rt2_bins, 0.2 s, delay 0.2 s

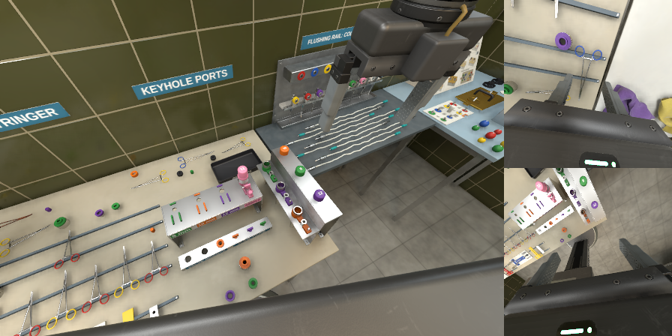R 326 -205 523, 0 0 -100, 0 -100 0, 110. L 319 818 116, 0 0 -100, -27 96 0, 56. Base. Camera 122 -11 700, 61 -9 -79, -14 -99 0

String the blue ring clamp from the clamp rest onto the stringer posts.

0 128 128 128 128 128 128 0 131 127 122 128 128 128 125 128 128 128
